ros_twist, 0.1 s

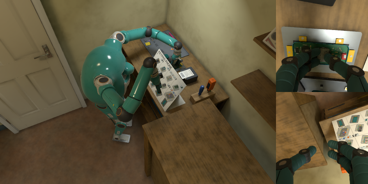R 391 -256 1236, 26 2 -97, -23 97 -4, 22, tips 0 -20 145, 12 19 146, -12 19 147. L 526 307 857, 1 0 -100, -83 -56 -1, 6, tips 0 12 146, 12 -11 148, -12 -11 147. Base. Camera 379 -1019 2275, -9 57 -82, 99 11 -3

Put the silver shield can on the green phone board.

right_twist: {linear: {x: 0.000, y: 0.000, z: 0.000}, angular: {x: 0.00, y: 0.00, z: 0.00}}
right_gripper: {position: 0.022}
right_thumb: {thumb_x: 0.000, thumb_y: 0.000, thumb_z: 0.000}
right_index: {index_x: 0.000, index_y: 0.000, index_z: 0.000}
right_middle: {middle_x: 0.000, middle_y: 0.000, middle_z: 0.000}
left_twist: {linear: {x: -0.002, y: 0.004, z: -0.002}, angular: {x: 0.00, y: 0.00, z: 0.00}}
left_gripper: {position: 0.000}
left_thumb: {thumb_x: 0.000, thumb_y: 0.000, thumb_z: 0.000}
left_index: {index_x: 0.000, index_y: 0.000, index_z: 0.000}
left_middle: {middle_x: 0.000, middle_y: 0.000, middle_z: 0.000}
cmd_vel: {linear: {x: 0.000, y: 0.000}, angular: {z: 0.00}}
